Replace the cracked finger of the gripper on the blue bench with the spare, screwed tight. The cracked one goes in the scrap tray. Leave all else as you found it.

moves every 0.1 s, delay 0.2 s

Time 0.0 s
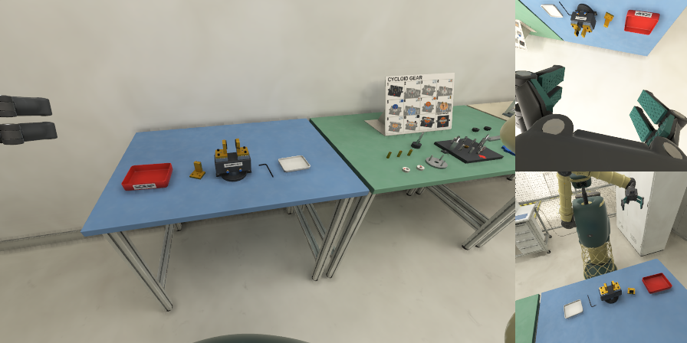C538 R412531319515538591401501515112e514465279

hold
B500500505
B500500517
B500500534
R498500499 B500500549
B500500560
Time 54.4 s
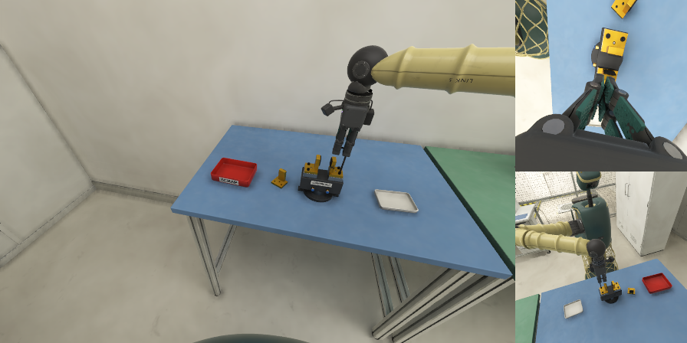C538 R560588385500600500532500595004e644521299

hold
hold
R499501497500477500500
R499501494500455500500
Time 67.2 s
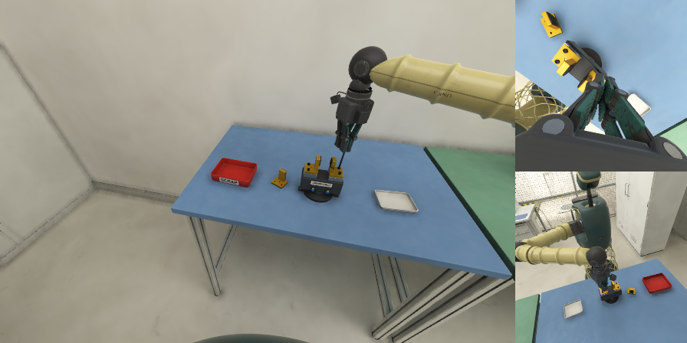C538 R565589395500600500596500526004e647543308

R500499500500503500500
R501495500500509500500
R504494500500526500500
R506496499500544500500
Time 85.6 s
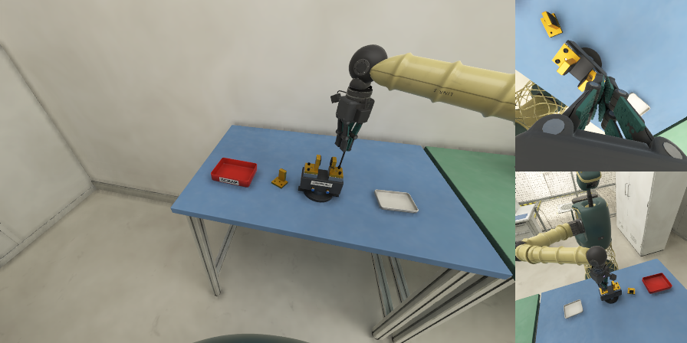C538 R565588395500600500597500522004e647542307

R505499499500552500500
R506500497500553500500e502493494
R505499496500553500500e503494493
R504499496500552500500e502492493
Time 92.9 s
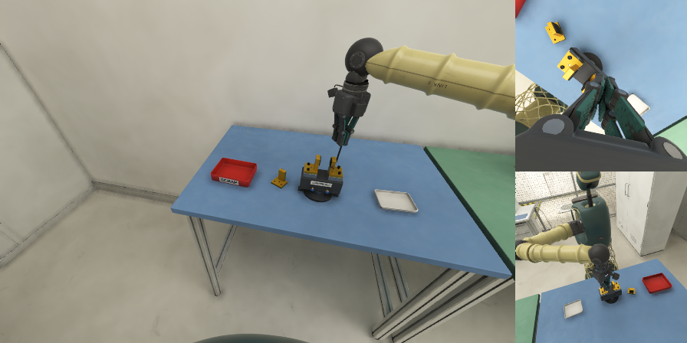C538 R560585400500600500599500516004e640538314

R476500502501516500500
R475501496501514500500
R477501493500513501500
R482502493500510501500
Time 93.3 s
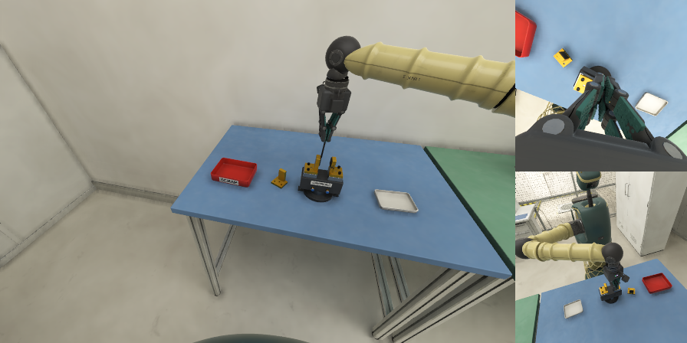C538 R549585404501600500600499491004e633535319

R488503494500507500500
R494504497500504500500
R497504499
hold
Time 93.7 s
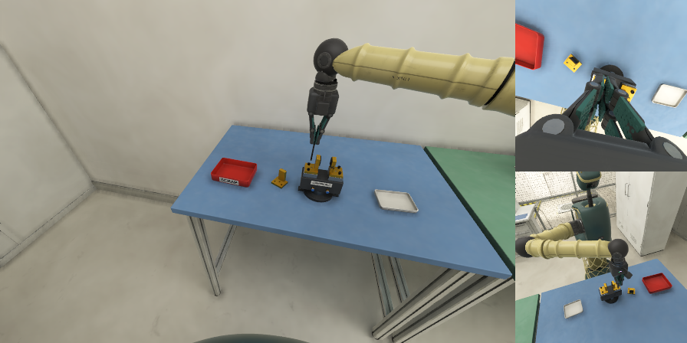C538 R542586401500600500597500477004e631534320

R500501500
hold
hold
hold
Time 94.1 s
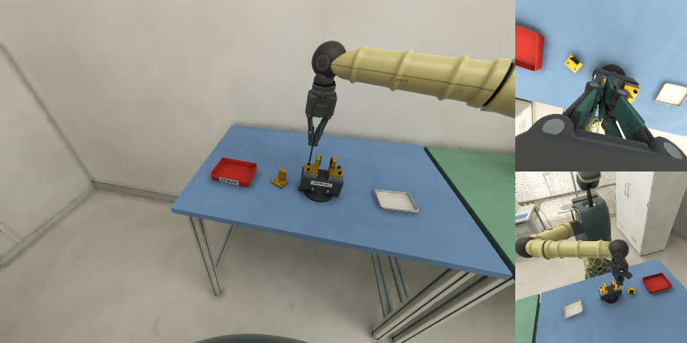C538 R542587401500600500597500477004e631534320

hold
R499499500
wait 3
R499501499
R499503498
R499504498
R500503499
R500503500
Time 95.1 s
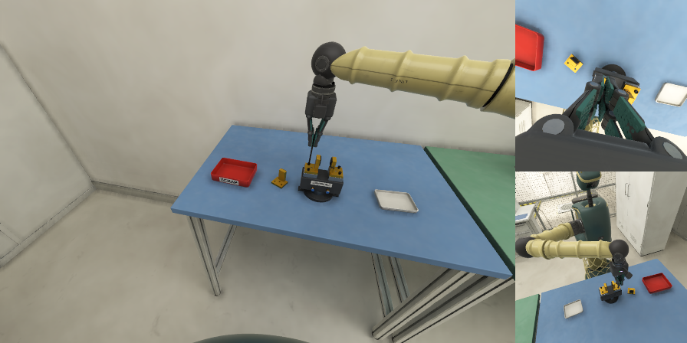C538 R542588401500600500597500477004e631534320

R499503500
R499503500
hold
hold
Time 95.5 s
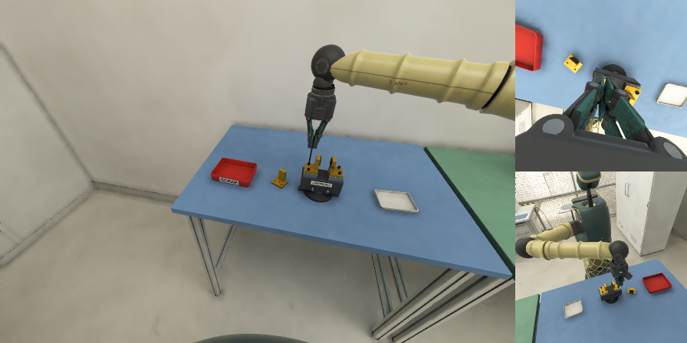C538 R542590401500600500597500477004e631535321

hold
hold
hold
R500500500500500500518
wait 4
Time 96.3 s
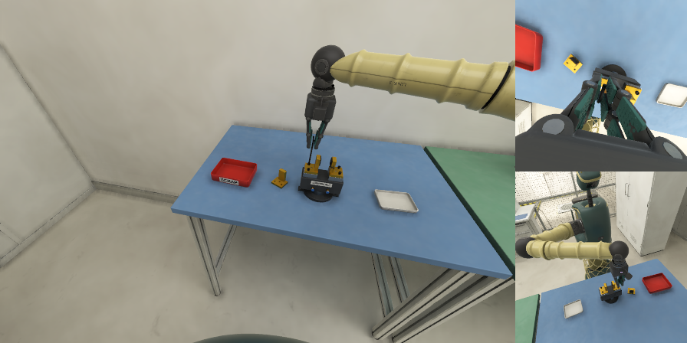C538 R542590401500600500597500477024e631535321

hold
R499497499500500500495
R499492499
R500484500e499497500
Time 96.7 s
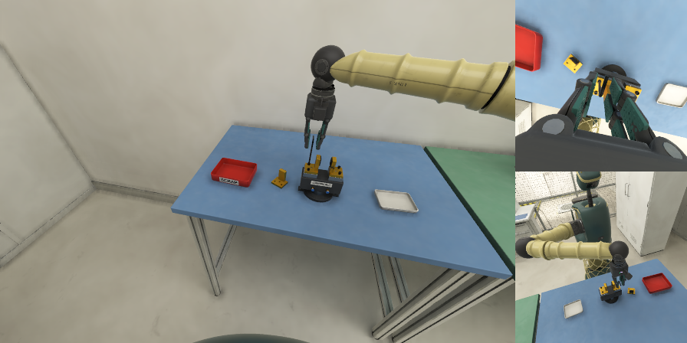C538 R542589401500600500597500477020e631535320

R501477500500501500500
R504473499500506500500
R508472498500512500500
R514477496500522500500
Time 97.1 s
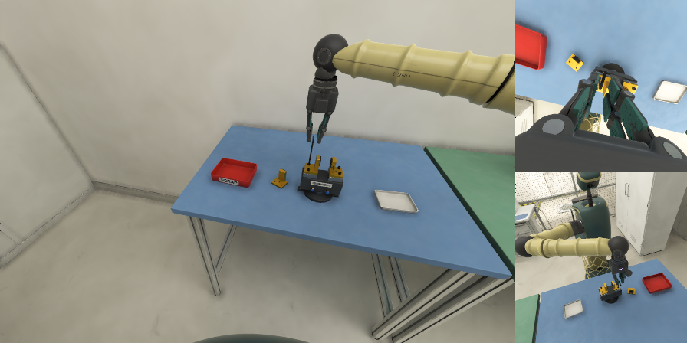C538 R543581400500600500596500473019e631532319

R521488494500531500500
R526499492500538500500
R528509490500543500500
R528517490500545500500
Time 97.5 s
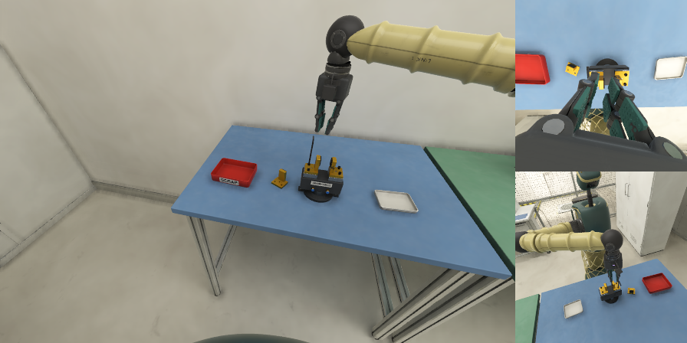C538 R551575398500600501576500435019e635528313

R527523489500545500500
R526529489499543500500e519509483
R523533490500540500500
R518535492500533500500
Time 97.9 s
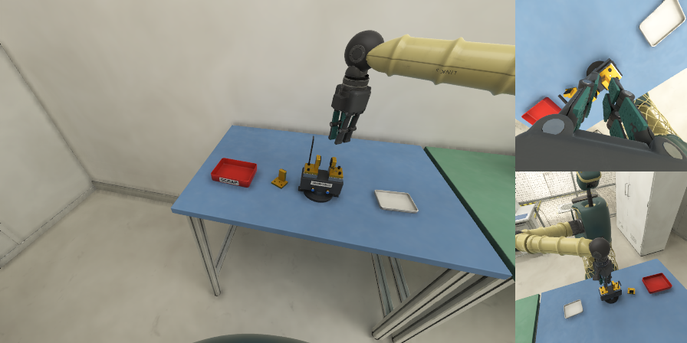C538 R563585393500600500520500402019e644529305

R513532493500526500500
R508527495500517500500
R504521498500509500500
R501513499
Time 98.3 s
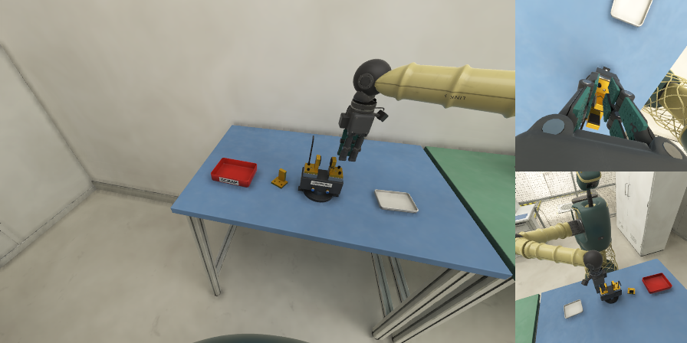C538 R569598390500600500480500402019e649533301

R500507499
R500502500500500500500
hold
R499500500
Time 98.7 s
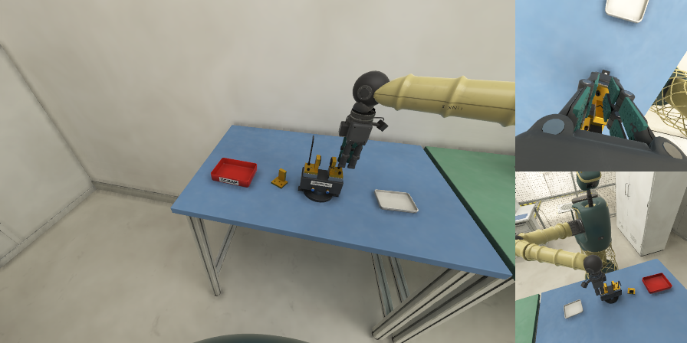C538 R570603390500600500477500403019e649534301

hold
hold
hold
R500506500
R499513500
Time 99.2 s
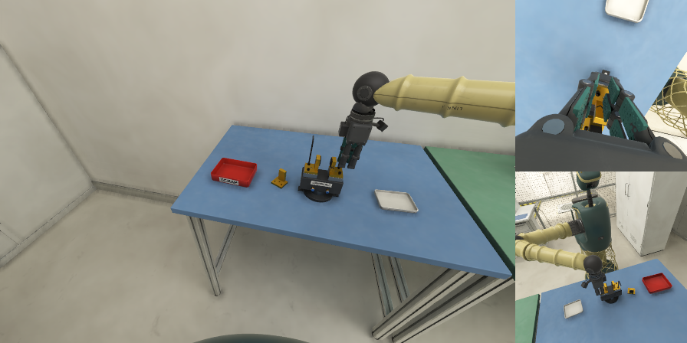C538 R570603390500600500477500403019e649534301

R499512500
R500507500
R500502500
hold
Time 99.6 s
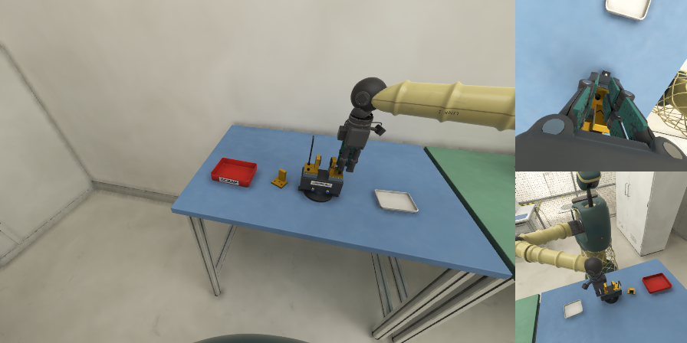C538 R570607390500600500477500403019e649536301

hold
R499499500500500500481
hold
hold
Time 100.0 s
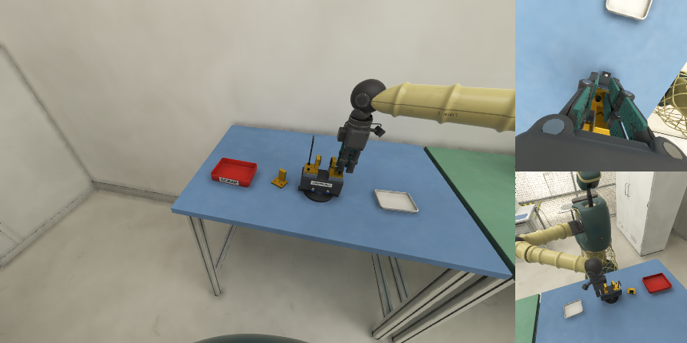C538 R570607390500600500477500403018e649536301

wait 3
R500498500
R500496500
R499492499
R499488499
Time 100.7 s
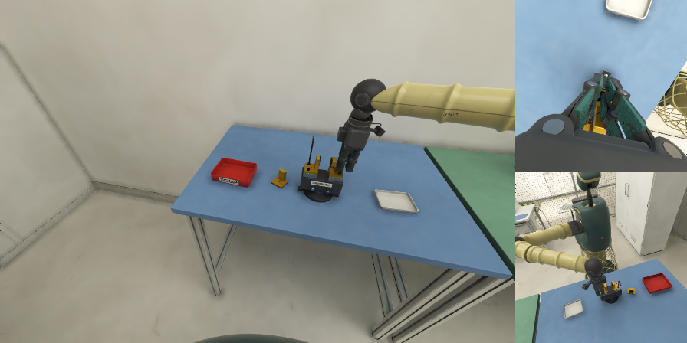C538 R570607390500600500477500403008e649535301

R498483498500501500500
R497479495500502500500
R493476488500504500500
R488476479500507500500e502491491
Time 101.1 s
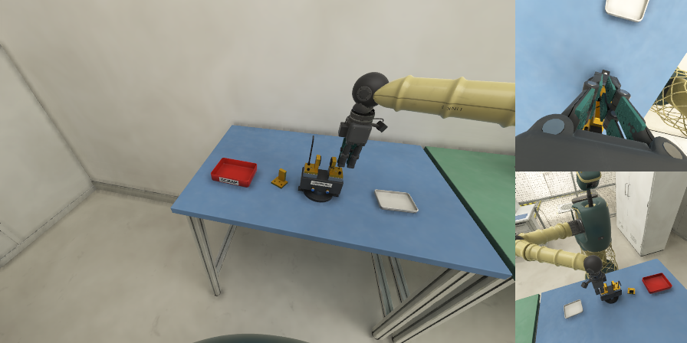C538 R569601390500600500476500403008e649533300

R482482470500510500500
R477491464500514500500
R472500462499519500500
R467506464499524500500
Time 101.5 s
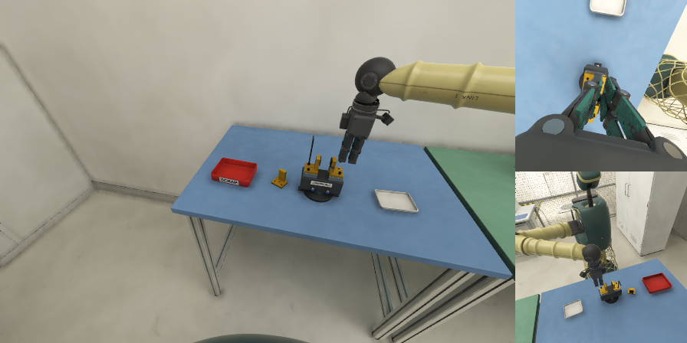C538 R564592380500600501464501407008e650528295

R462511474499530500500
R459514487499535501500
R458516503500540501500e470485526
R458516517500543501500
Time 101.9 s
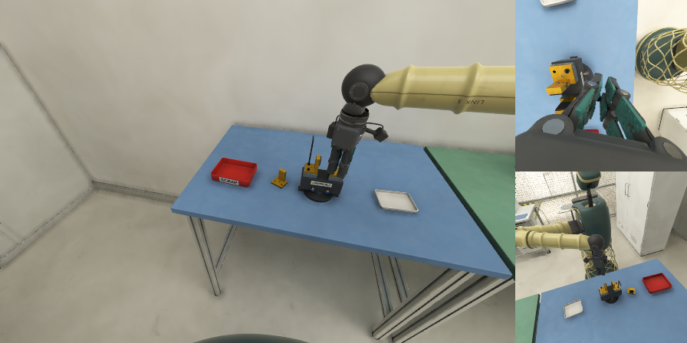C538 R549596367501600500430501428008e644521298

R460517528500543501500
R461516535501542500500
R463516539501541500500
R464516540501540501500
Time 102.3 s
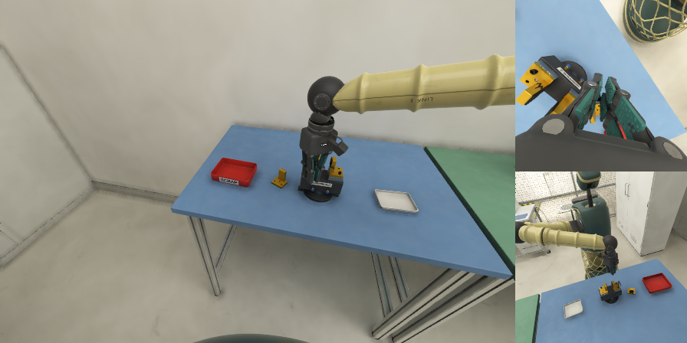C538 R532602375500600499401500483008e626514313

R467517540501539501500
R470517537501536500500
R475518531501529500500e466504523
R481517524502521500500
